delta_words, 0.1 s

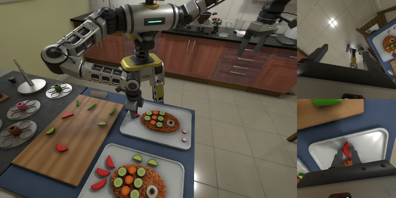R -49 534 450, 0 100 0, 25 0 97, 25. L 470 235 592, 0 100 0, -91 0 -43, 110. Base. Camera 1357, 3 68 73, 100 -5 0

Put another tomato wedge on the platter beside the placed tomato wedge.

R up 4 tipaway 0 B500500500
